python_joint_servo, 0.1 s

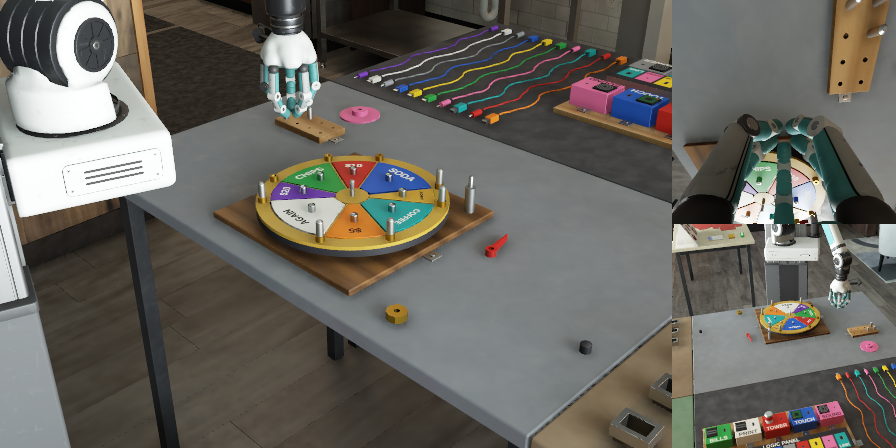R joints -37 39 102 0 40 78, 493 322 111, 0 0 -100, 75 -66 0, 18, tips 0 -17 147, 16 -5 147, 10 14 146, -10 14 146, -16 -5 146. Torso joints 733. Base. Camera -55 -1105 725, 35 79 -50, 91 -42 -2
arm.servo_j([-0.637, 0.677, 1.775, 0.000, 0.692, 1.357])
arm.gripper.move(0.018)
arm.move_thumb(0.000, -0.017, 0.147)
arm.move_index(0.016, -0.005, 0.147)
arm.move_middle(0.010, 0.014, 0.146)
arm.move_ring(-0.010, 0.014, 0.146)
arm.move_little(-0.016, -0.005, 0.146)
torso.move(0.733)
base.move(0.000, 0.000, 0.000)

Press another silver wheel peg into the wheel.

arm.servo_j([-0.670, 0.813, 1.557, 0.001, 0.768, 1.377])
arm.gripper.move(0.017)
